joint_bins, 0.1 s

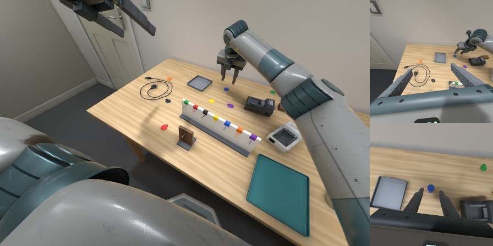R joints 87 -6 -70 53 -126 94 63, 804 78 81, 38 -7 -92, -18 -98 0, 52. L joints 11 108 27 131 96 -67 -124, 499 392 346, 75 -11 -65, 0 -99 16, 128. Torso joints 550. Base. Camera 124 35 470, 57 27 -78, 42 -91 0

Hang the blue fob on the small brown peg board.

128 128 128 127 128 127 127 104 128 128 128 128 128 128 128 255 128 128 128 128
